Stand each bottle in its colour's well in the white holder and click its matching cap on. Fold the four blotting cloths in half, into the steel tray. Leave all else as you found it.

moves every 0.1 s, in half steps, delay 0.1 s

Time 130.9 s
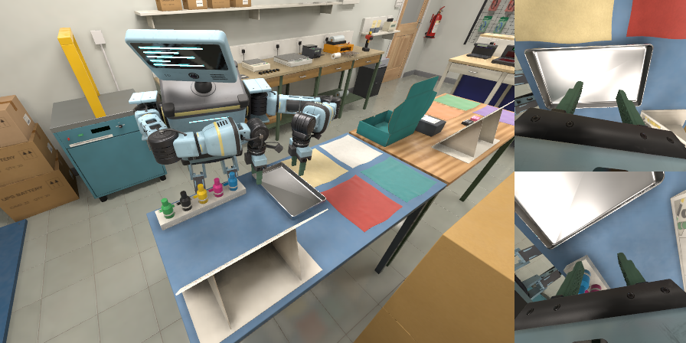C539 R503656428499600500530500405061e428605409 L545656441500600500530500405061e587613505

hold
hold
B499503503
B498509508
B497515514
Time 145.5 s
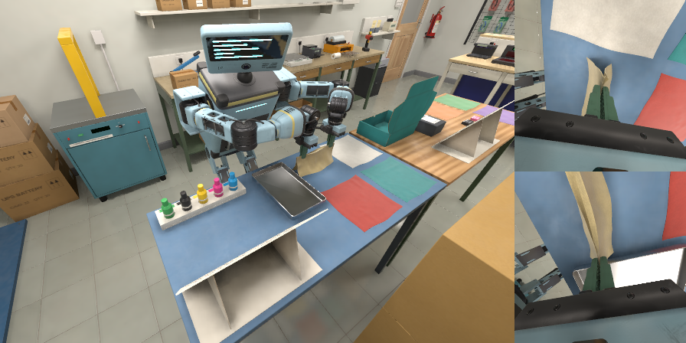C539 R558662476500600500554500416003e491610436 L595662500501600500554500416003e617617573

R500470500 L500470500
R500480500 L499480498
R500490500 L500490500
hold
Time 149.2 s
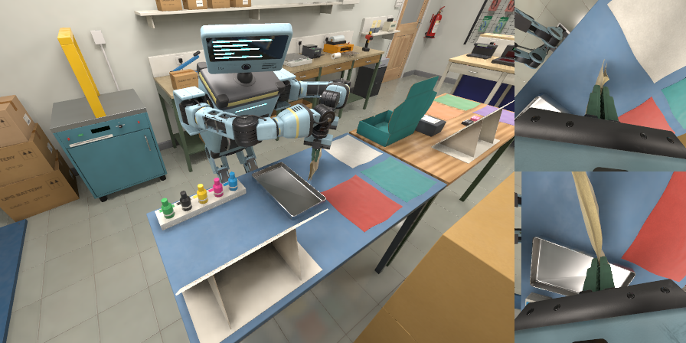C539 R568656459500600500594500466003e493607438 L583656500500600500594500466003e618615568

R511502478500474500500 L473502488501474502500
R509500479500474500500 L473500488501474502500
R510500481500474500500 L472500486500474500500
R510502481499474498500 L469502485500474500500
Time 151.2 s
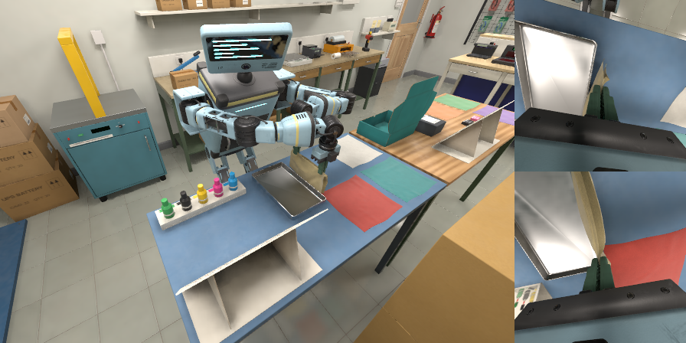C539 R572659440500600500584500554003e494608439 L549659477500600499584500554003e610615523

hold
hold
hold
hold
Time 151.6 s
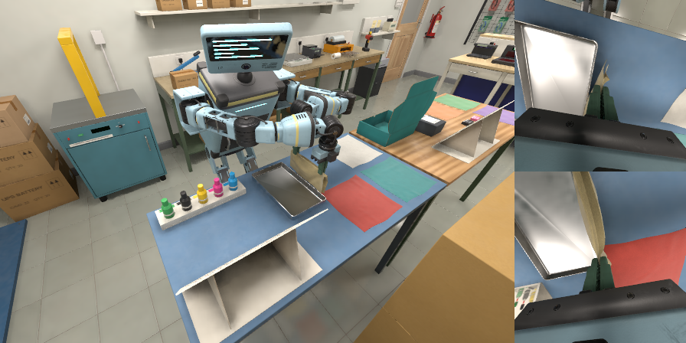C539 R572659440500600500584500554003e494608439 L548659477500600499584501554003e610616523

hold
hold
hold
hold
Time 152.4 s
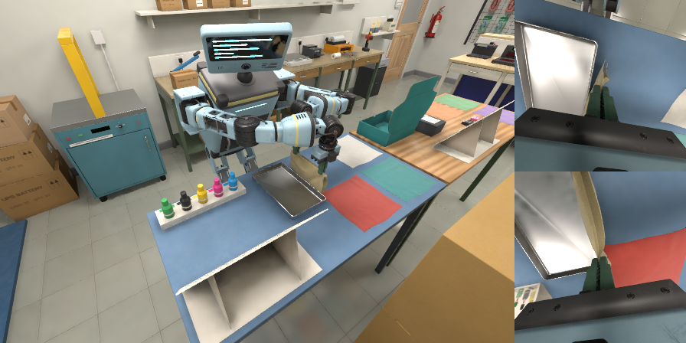C539 R572659440500600500584500554003e494608439 L548659477500600499584501554003e610616523

hold
R493502495502498499500 L493502495504500498500
R484504491503498496500 L483504489504500495500
R472508483505500493500 L474506482505500493500
R466510480507500492500 L469508481504500491500
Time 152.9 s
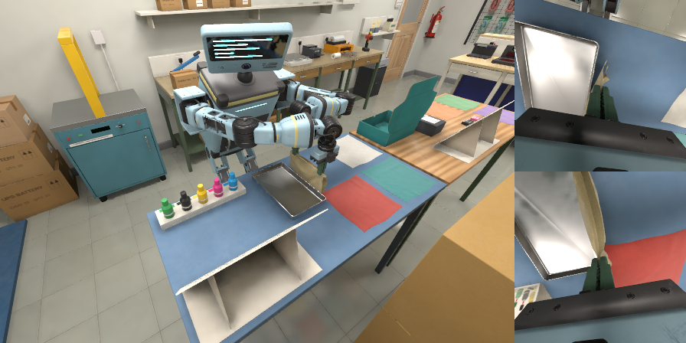C539 R570659439501600501584498554003e492608436 L547659476501600501584499554003e608615520

R466512480507500492500 L466512480504498491500e467484449
R470512482507500492500 L469514481506498490500e466472450
R470514482507500492500 L471512480507500492500e466478455
R469516481507500492500 L471514480505500493500e466490459
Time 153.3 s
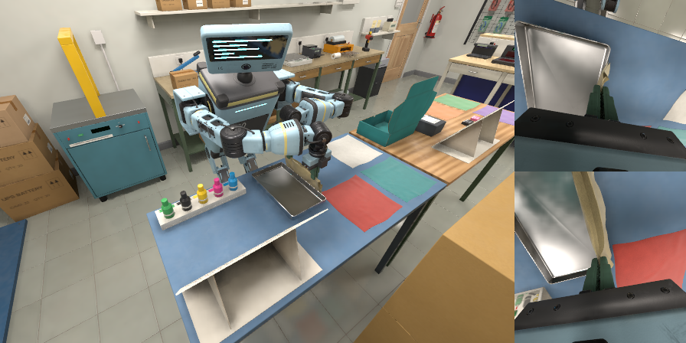C539 R563661435508600505584490554003e481612426 L540662471508600505584490554003e601612509

R471518481506500490500 L471516481506500490500e460484456
R471518481508500489500 L471518481508500489500e458476457
R471520481508500489500 L471520481508500489500e453484457
R472522483508500489500 L472522483506500490500
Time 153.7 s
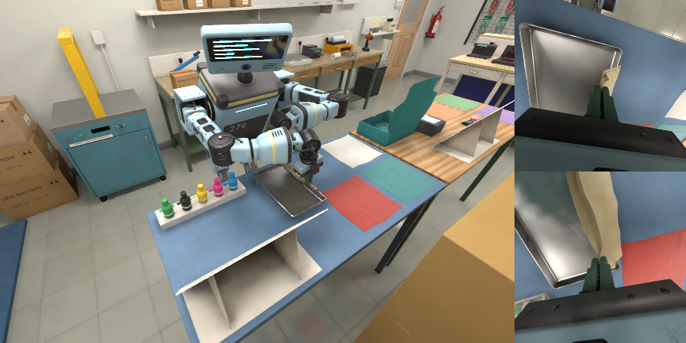C539 R557665430515598510583481553003e471616419 L534665467516598510583481553003e592609499

R473524485508500489500 L473524485506500490500
R475524484508500489500 L475524484508500489500e453494464
R475526484508500489500e452522483 L474524482507500487500e448482465
R473526485507500487500 L475524484507500487500e451490470
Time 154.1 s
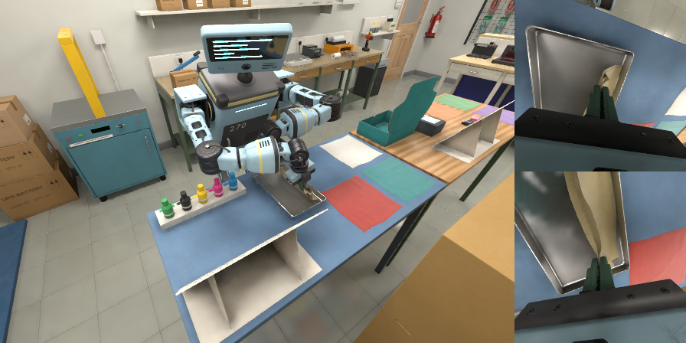C539 R551670427524596516581472552003e460622415 L528670464524596515581472552003e582608491

R475524484507500487500 L475524484506500490500
R475528484508500489500 L476528486508500489500
R476528486508500489500 L478528485508500489500
R478528485508500489500 L478528485508500489500
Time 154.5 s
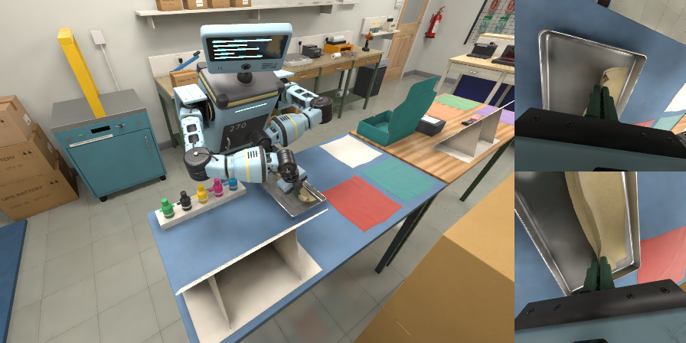C539 R546676423532592521578462550003e450627412 L522676460532592521578462550003e571609485

R478528485506500490500 L478528485506500490500
R479530487505500493500 L479528487503502494500
R483522489 L483524489503502496500
R489516492501500497500 L489516492501500497500
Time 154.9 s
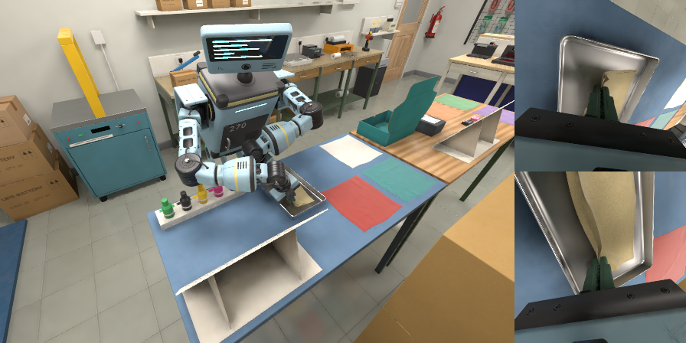C539 R541682420539589525575454548003e442633412 L518682457539589525575454548003e561613481

R495508498 L495508496
R497504499
L500500500
hold
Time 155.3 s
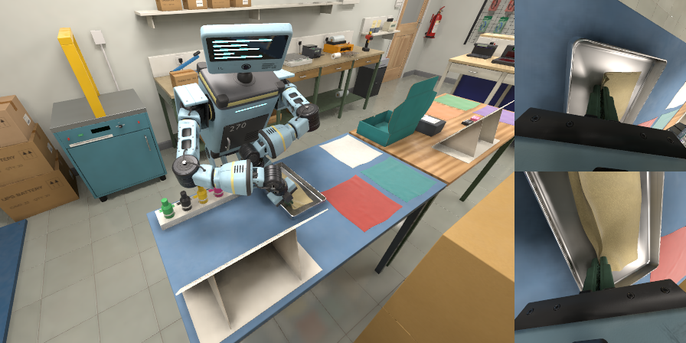C539 R539684419540588525574453548003e440634412 L516684456540588525574453548003e558614480

hold
R500500500500500500516 L500500500500500500516
hold
hold
hold
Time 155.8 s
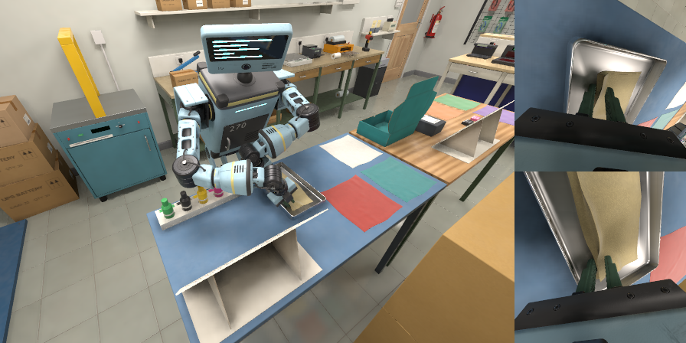C539 R539684419540588525574453548019e440634412 L516684456540588525574453548019e558614480

hold
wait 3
R492486493 L493486495
R485472490 L485472490
R486458492497500504500 L484460491497500504500
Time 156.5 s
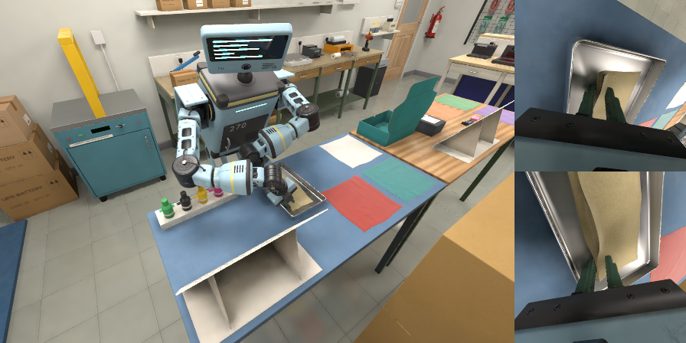C539 R539683419540588525574453548019e439634411 L516683456540588525574453548019e558614480

R491456496496500509500 L488456495495500507500
R499456498492500514500 L499456498492500514500
R505460504491500516500e532456496 L505460502489500517500
R508464507489500517500 L510464506489500517500
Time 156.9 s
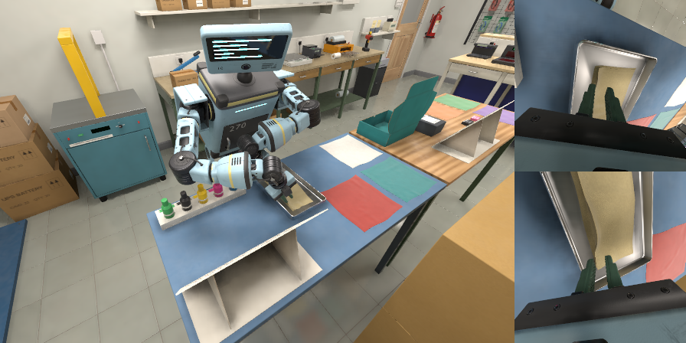C539 R536674417535591522577459550019e440628410 L513674454534591522577459549019e560609480

R510466506487500518500 L511466508489500517500
R511466508488500520500 L511466508487500518500
R514466508490500519500 L511468508487500518500
R516468509489500517500 L514468508490500519500
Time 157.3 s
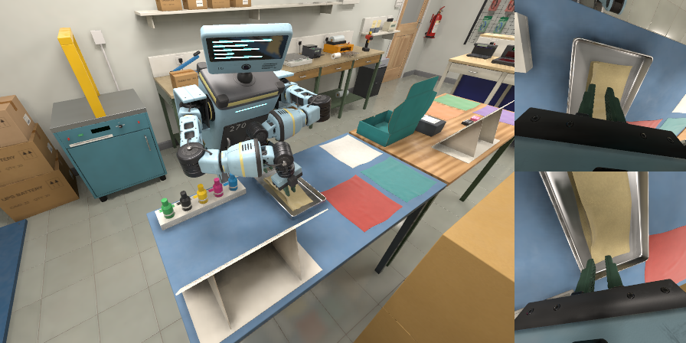C539 R538666419521597514581474552019e449619411 L515666456522597513581475552019e571605485

R517470511487500518500 L517470511490500519500
R518470513487500518500 L520470512489500517500
R521472513489500517500 L521472513489500517500
R517478511492500514500 L517478511492500514500
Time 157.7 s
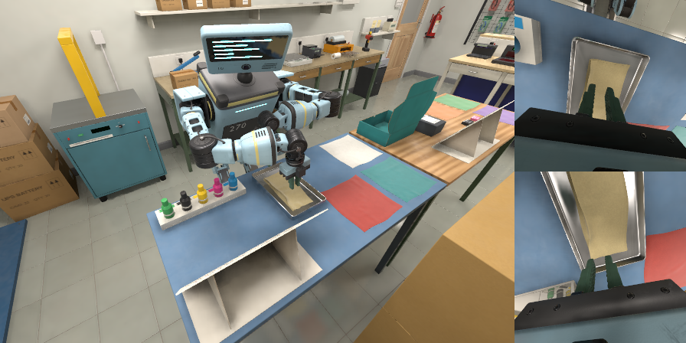C539 R542660421508600505584490554019e460612414 L519660458508600505584491554019e583604492

R513486507494500510500 L511486508494500510500
R505492502 L505494504
R500496500498500501500
hold
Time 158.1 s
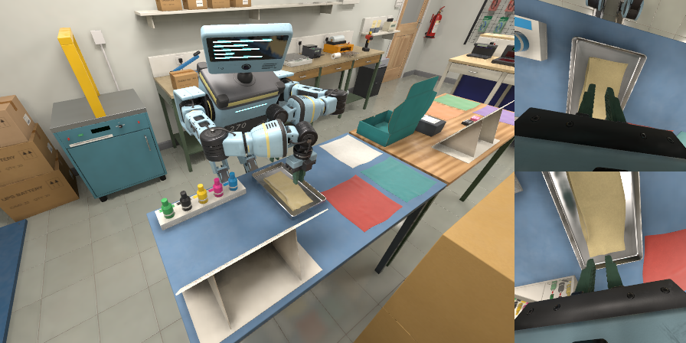C539 R545656423500600501584500554019e467608417 L522656460500600500584500554019e589604497

hold
R502502492500508500515 L512500498500508500515
R505502484500516500500 L526500497500516500500
R505502477500524500500 L538500495500524500500
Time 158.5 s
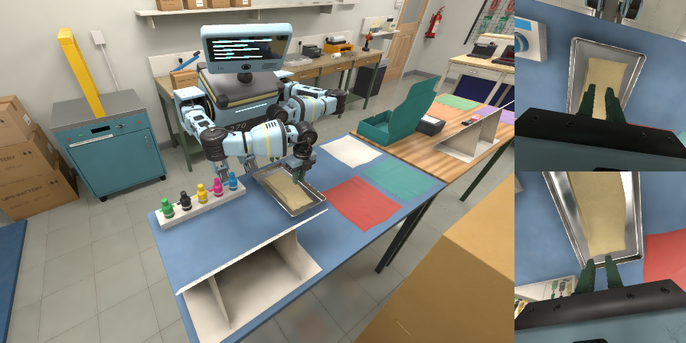C539 R545656422500600500586500552025e467608417 L523656460500600500586500552024e590604498

R505500472500532500500 L546500493500532500500
R505500472500534500500e504494503 L552500492500534500500
R503500473500534500500e504492503 L553500489500534500500
R502500474500534500500 L553500489500534500500
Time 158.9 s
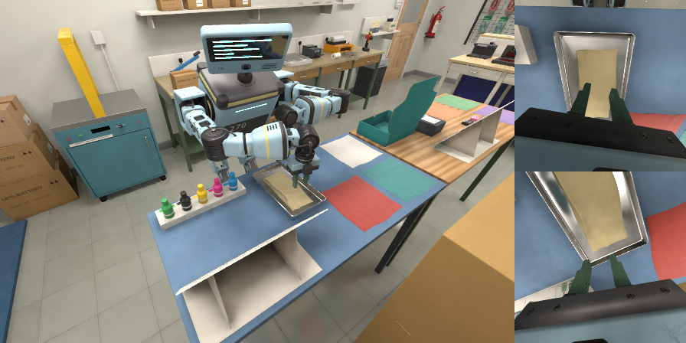C539 R546656417500600500595500532034e468608418 L532656458500600500595500532034e595605503

R503502476500534500500 L552500487500534500500
R502502478498534501500 L553500484499534498500
R502500478498534501500 L556500481499534498500
R503498480500534500500 L556500481500534500500
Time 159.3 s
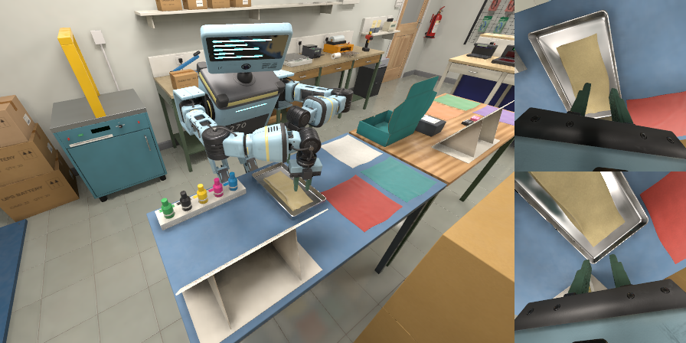C539 R547656411500600500600500507034e469608418 L544656455500600500600500507034e600606508

R502500483500534500500 L555500479500534500500
R503500485500534500500 L554500477499534498500
R504500486500534500500 L555500476499536498500
R505500488500534500500 L554500474500536500500
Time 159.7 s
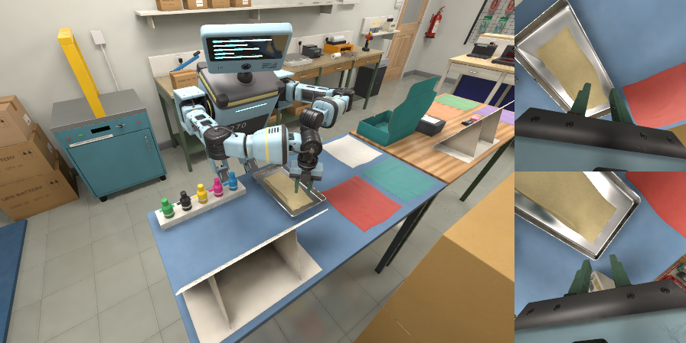C539 R547656407500600500598500481034e470608419 L556656450500600500598500481034e603607511

R506500490500534500500 L553500473500534500500
R504500491500534500500e506492503 L553500471500534500500
R504500491500534500500 L552500469499534498500
R505498493498534501500 L551500467499534498500
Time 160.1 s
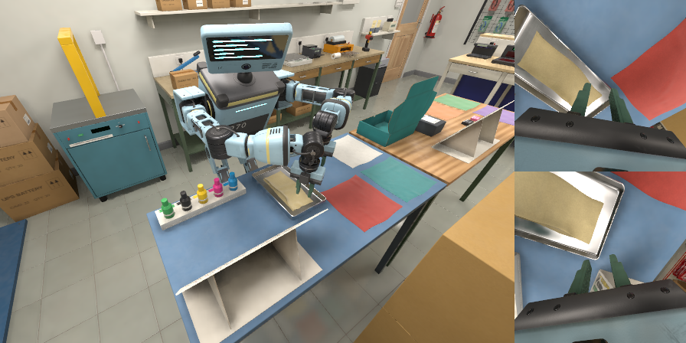C539 R548656405500600501590500456034e472607420 L567656444499600500590501456034e603608512

R504500495500534500500 L550500466500534500500
R507500496500534500500 L549500464500534500500
R507500496500534500500 L547500465499534498500
R511500499500534500500 L546500463499536498500
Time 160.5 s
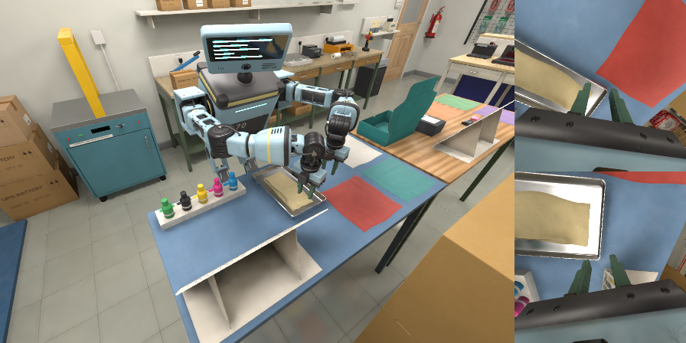C539 R549656404500600500575500434034e474607421 L578656437499600501576501435034e602608510

R512500500500532500500 L546500463499534498500
R511500503498526501500 L535500469499526498500
R505500502498518501500 L523500480500518500500
R503500501500508500500 L510500490
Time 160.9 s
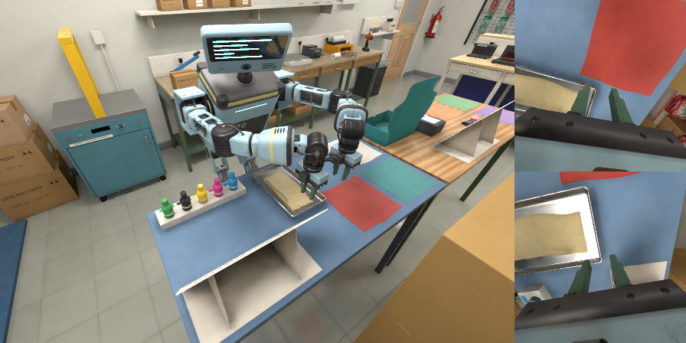C539 R552656404500600500558500418034e476607423 L587656429500600500558500419034e598608505

hold
hold
hold
hold
B501503500
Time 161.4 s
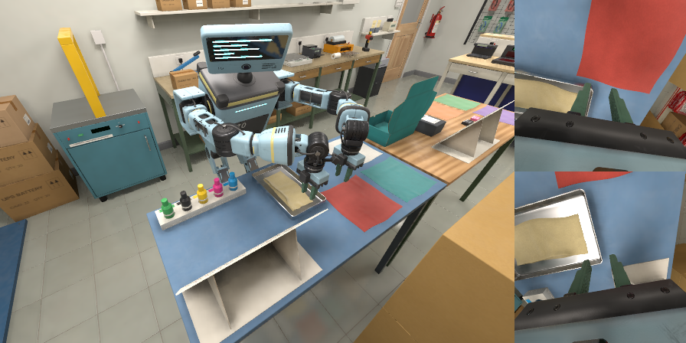C539 R552656404500600500555500416034e477607423 L589656428500600500555500416034e597608504

B503508500
L503500501 B505514499
B507519499
B508524499
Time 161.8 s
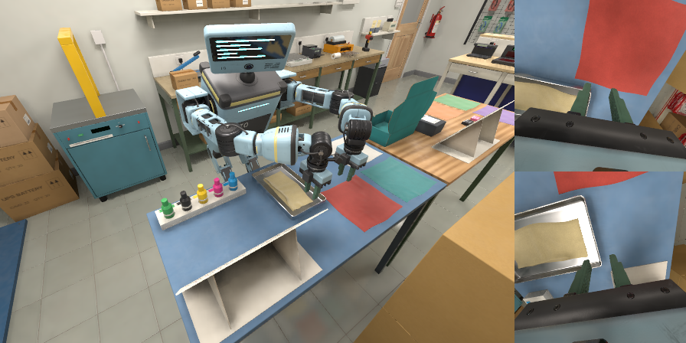C539 R556656405500600500555500416034e480607424 L593656429500600500555500416034e600608505

B509529499
B510532499
B512534499
B512535499
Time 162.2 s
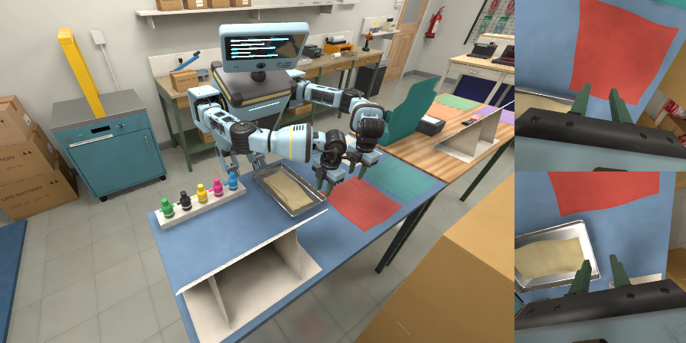C539 R569656408500600500555500416034e492607427 L606656432500600500555500416034e612608508

L500502500500502500500 B512535499
L500500500 B512535499
B511533499
B510531499
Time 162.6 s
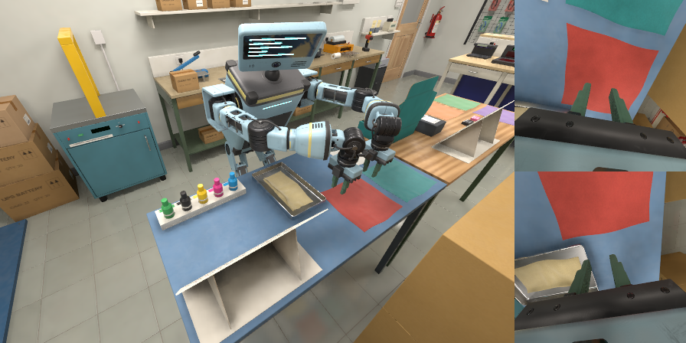C539 R584656412500600500554500416034e507607431 L621656435500600500554500416034e628608511

B509527499
B508523499
B506518500
B504513500
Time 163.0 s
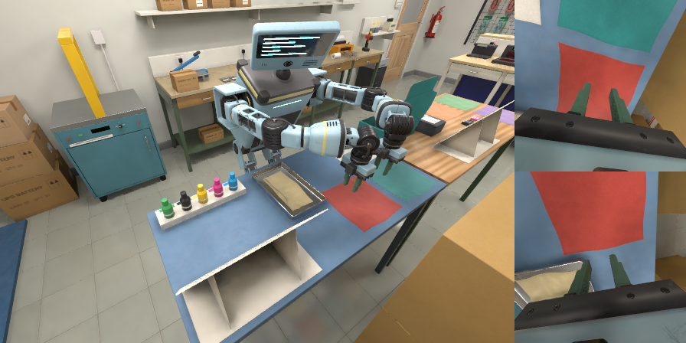C539 R596656414500600500554500416034e519607434 L633656438500600500553500415034e640608514

B502507500
hold
hold
R496516497 L496514497
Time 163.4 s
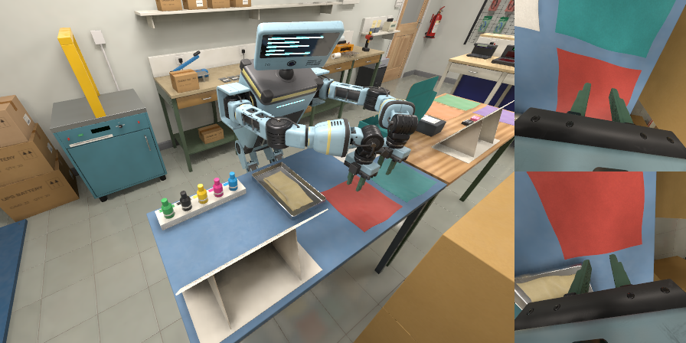C539 R598656415500600500554500416034e523607435 L635656439500600500553500415034e644608515

R497532499 L496534497
R497550499 L496552497
R495560496 L496560497
R495568496 L496566497
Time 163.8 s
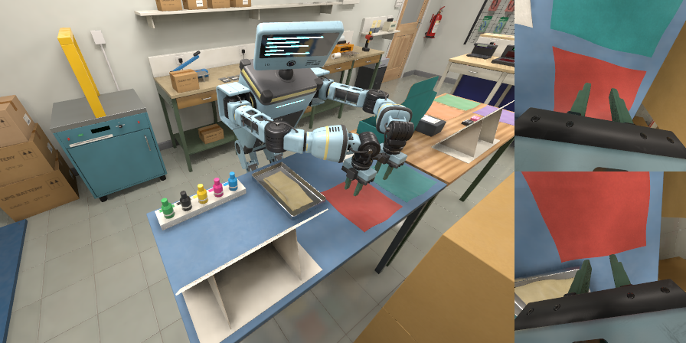C539 R597664415500600500554500416034e522611434 L634664438500600501553501415034e644611515

R499566498 L497566499
R500566500 L500566500
R500562500 L502564499
R499550498e502520504 L500550500
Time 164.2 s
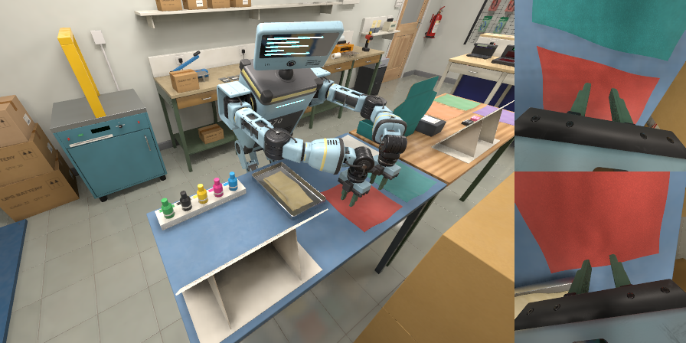C539 R597679414500600500554500416034e522619434 L634679438500600501553501415034e643618514

R500534500 L500534500
R501518502 L501518502
hold
hold
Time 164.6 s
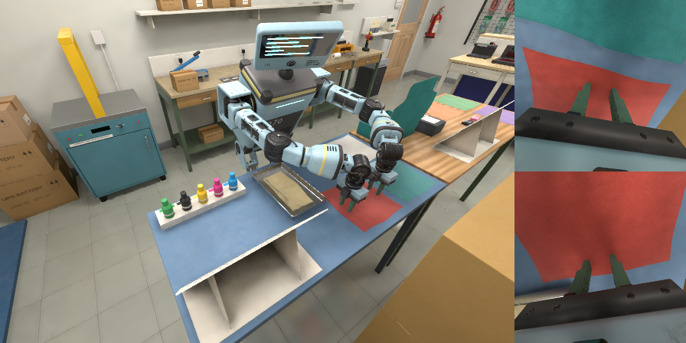C539 R597685415500600500554500416034e522623435 L634685438500600500553500415034e642622514

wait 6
R502504499 L500504500
R502506499 L500506500
R500508500 L500508500
R500506500 L500508500
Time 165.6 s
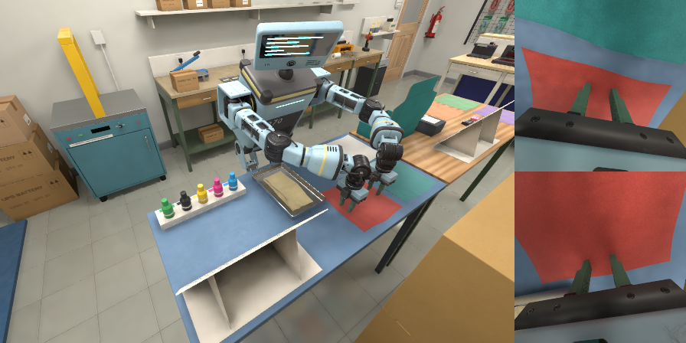C539 R597686414500600500554500416034e523623435 L634686438500600500553500415034e642623514

R500508500 L500508500
R500508500 L500506500
R498506501 L500506500
R498508501 L499506498
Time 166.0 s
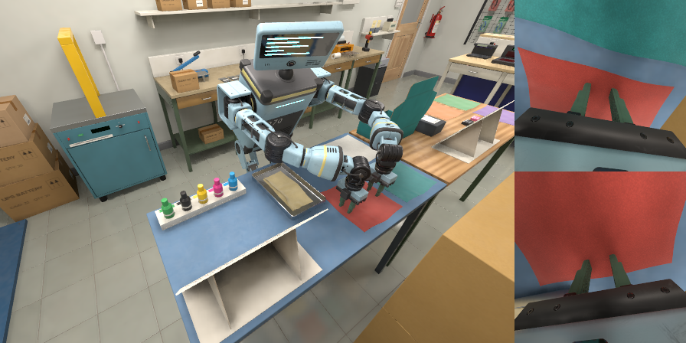C539 R597687414500600500554500416034e523624436 L634687438500600500553500415034e642623514

L500508500
hold
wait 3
R500508500501502502497 L500508500500500500497
hold
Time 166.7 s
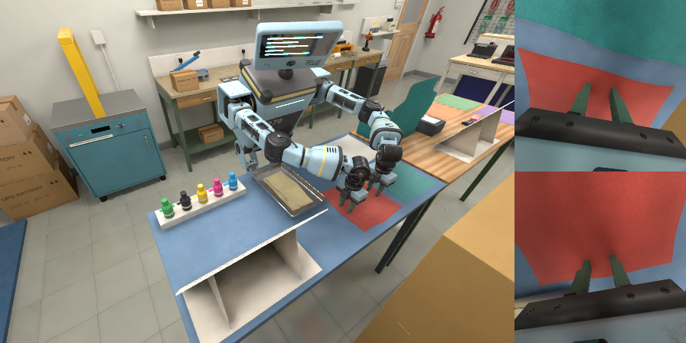C539 R597687414501600500554499416034e523624435 L634687438500600500553500415034e642624514

hold
R498506501500500500497 L499508498500500500497
R498508501 L499506498
R498508501501500502497 L500506500500500500497
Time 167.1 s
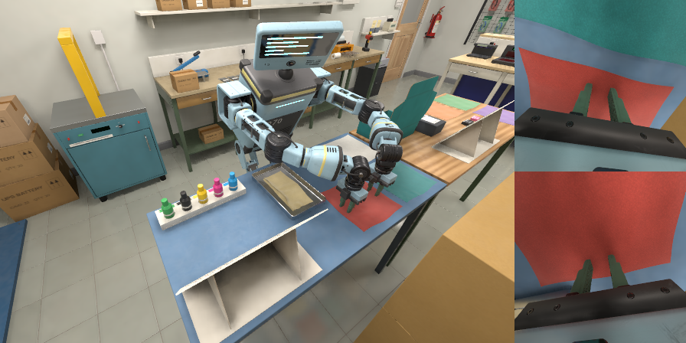C539 R597687414501600499553499416029e523624436 L634687438500600500553500416030e642624514

hold
R500508500503498501497 L502508499500500500497
hold
R500506500500500500497 L502508499500500500497
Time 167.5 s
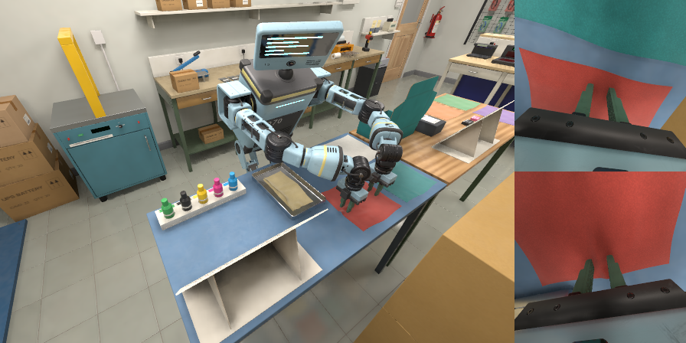C539 R597687414500600500554500416024e523624436 L634687438500600500553500415025e642624514

hold
R500508500501500502497 L500506500500500500497
hold
R500508500500500500497 L502508499500500500497
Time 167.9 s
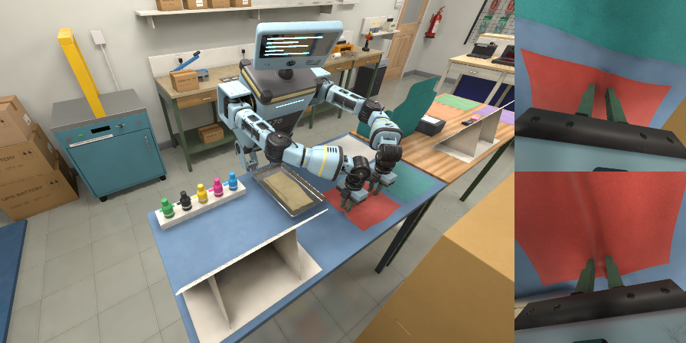C539 R597687414500600500554500416020e523624436 L634687438500600500553500415021e642624514

hold
R498508501502500499497 L502508499500500500497
hold
R499508498501500502497 L502508499500500500497
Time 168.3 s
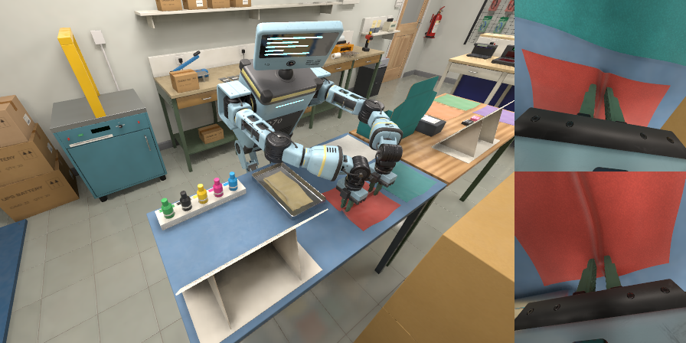C539 R597687415501600500554499416015e523624436 L634687438500600500553500415016e642624514

hold
R500508500501500502497 L502508499500500500497
hold
R500508500500500500497 L500508500500500500497
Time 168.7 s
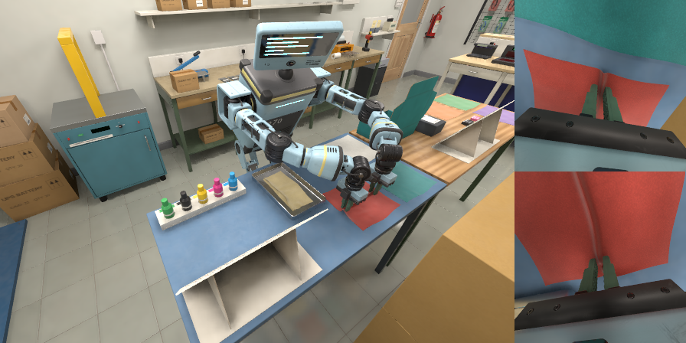C539 R597687414500600500554500416011e523624436 L634687438500600500553500415012e642624514

hold
R498508501500500500497 L500508500500500500497
hold
R499508498 L502508499500500500497
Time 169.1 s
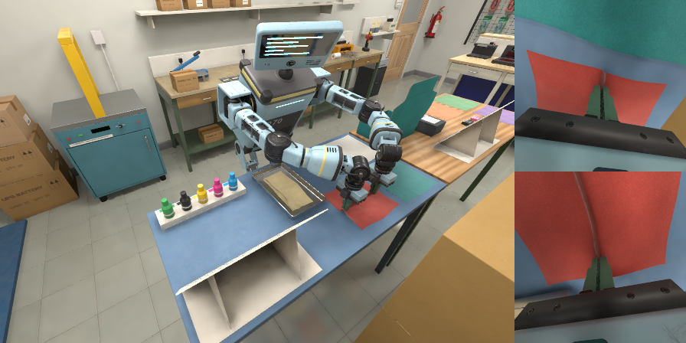C539 R597687415501600499554499416002e523624436 L634687438500600500553500415003e642624514

hold
hold
L502508499500500500507
hold
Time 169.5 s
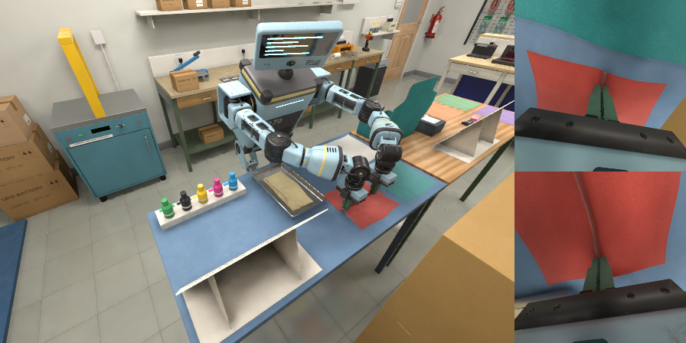C539 R597687415501600500554499416002e523624436 L634687438500600500553500415002e642624514

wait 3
R499510498
hold
hold
R499510498501500502497 L502508499502498499504
hold
L502508499500500500500
R499510498500500500504
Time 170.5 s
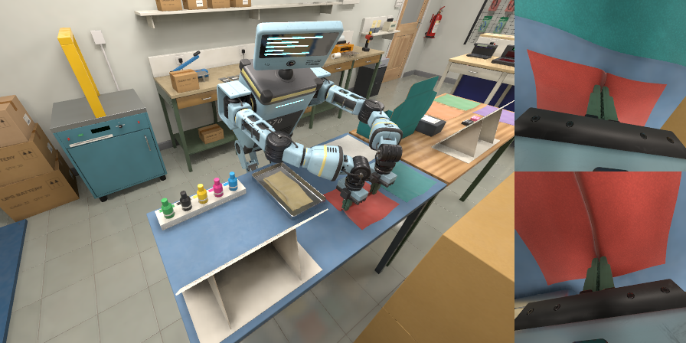C539 R597687415500600500554500416002e523624436 L634687438500600500554500416002e642624514

hold
hold
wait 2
R499500498 L502498499
R499488498 L502486499
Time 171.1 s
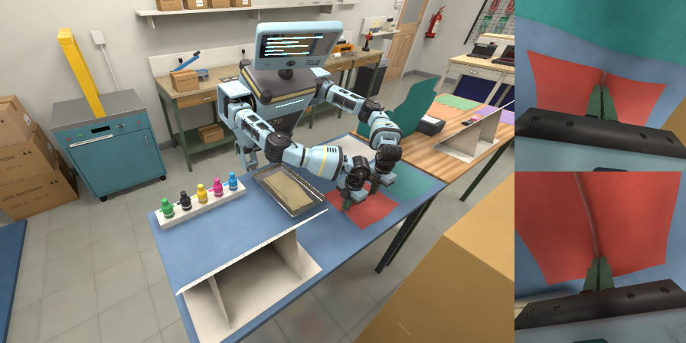C539 R597687415500600500554500416002e523624436 L634687438500600500554500416002e642624514

R500474500 L502472499
R499462503 L500462500
R498458501 L498458501
R500458500 L500458500
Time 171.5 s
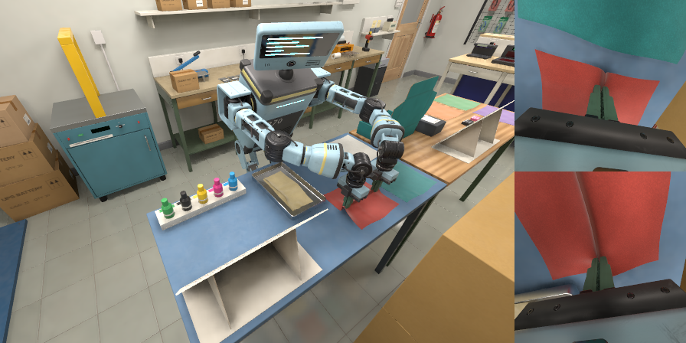C539 R597682415500600500554500416002e522622435 L634682438500600500554500416002e643621514

R500460500 L500460500
R500458500 L500458500
R498460501501500502500 L500458500
R500460500 L500458500
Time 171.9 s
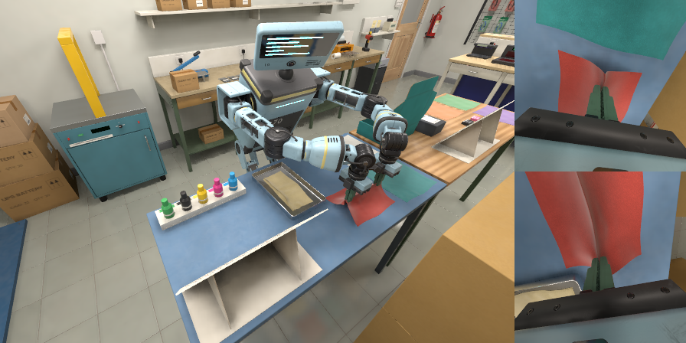C539 R597673415500600500554500416002e522617434 L634673438500600500554500416002e644616515

R500460500 L500460500
R500460500 L500460500
R500460500e498472501 L500460500
R500460500 L500460500
